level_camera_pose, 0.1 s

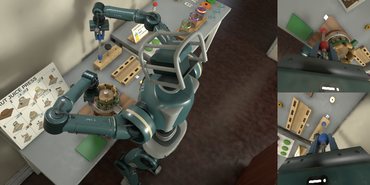R -121 1111 1154, 0 100 1, -98 0 -18, 29. L -128 1172 727, 0 100 1, 13 -1 99, 29. Base. Camera 1395, 9 82 56, 99 -11 0
R470778538500600501402500482029 L468793432500600501513499599029 B500500500

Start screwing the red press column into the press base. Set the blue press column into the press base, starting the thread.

R475773529500600501410501456019 L468793432499600501561500580019
